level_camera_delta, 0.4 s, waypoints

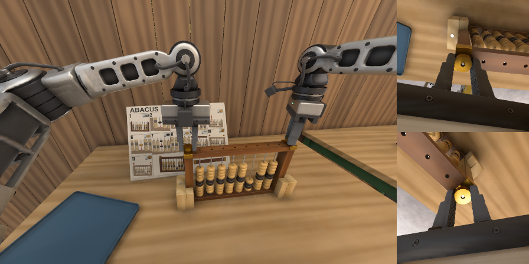R 280 199 348, 0 100 0, 37 0 93, 23. L -29 200 309, 0 100 0, 100 0 1, 25. Base. Head 17 27. Camera 419, 0 45 89, 100 0 0

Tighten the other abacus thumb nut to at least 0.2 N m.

R500499500500521500477 L500500500500500500475 B500500500 E499500
